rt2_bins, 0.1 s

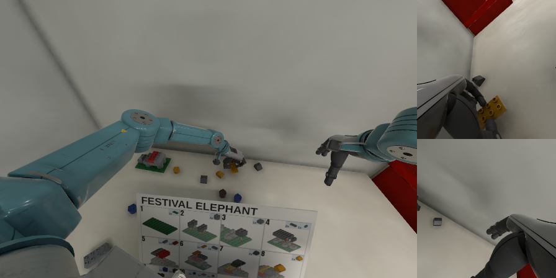R 526 -178 260, 0 0 -100, 100 0 0, 96, tips 15 -12 123, 21 106 124, 4 106 125. L 595 92 28, 1 0 -100, -54 84 0, 16, tips 17 -25 107, 18 -67 108, 6 -45 63. Base. Camera 148 33 586, 70 30 -65, 40 -92 0

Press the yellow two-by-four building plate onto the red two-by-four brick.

0 128 128 128 128 128 128 0 128 128 128 128 128 128 128 128 128 122 148 131 127 129 124 252 128 128 128 128 128 128 128 128 128 128 128 128
